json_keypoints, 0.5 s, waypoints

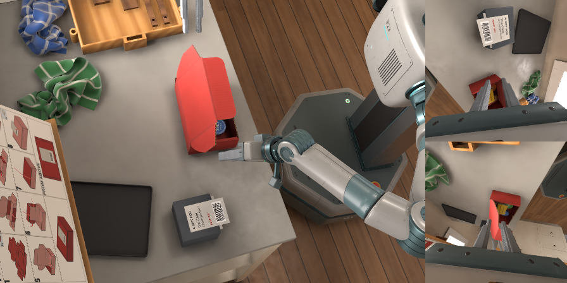R 684 -170 227, 6 70 -71, -100 -1 -9, 28. L 650 220 176, 46 -30 -83, 88 3 48, 32. Base. Camera 963 721 1616, -18 -35 -92, -97 20 11
{"right": {"points": [677.1, -253.8, 312.4, 707.6, -169.6, 228.9, 659.8, -170.2, 224.6]}, "left": {"points": [595.0, 255.9, 276.3, 673.3, 220.7, 188.6, 627.6, 219.3, 163.7]}, "base": [0.0, 0.0, 0.000]}

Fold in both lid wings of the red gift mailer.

{"right": {"points": [606.2, -224.5, 278.9, 682.3, -186.0, 190.6, 637.5, -187.2, 166.3]}, "left": {"points": [596.0, 255.5, 277.6, 673.9, 220.4, 189.4, 628.0, 219.1, 164.8]}, "base": [0.0, -0.1, 0.000]}
